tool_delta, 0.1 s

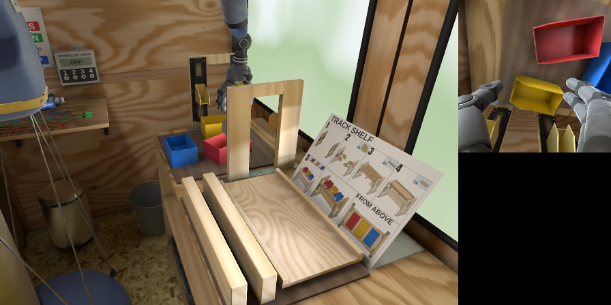R 32 470 1314, -7 100 5, -87 -4 -50, 121, tips 0 -73 177, 15 71 178, -15 71 179. Base. Camera 661, 0 48 88, 100 0 0

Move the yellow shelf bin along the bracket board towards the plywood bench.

R480505509499503470501t500500500i500500500m500500500 B500500500
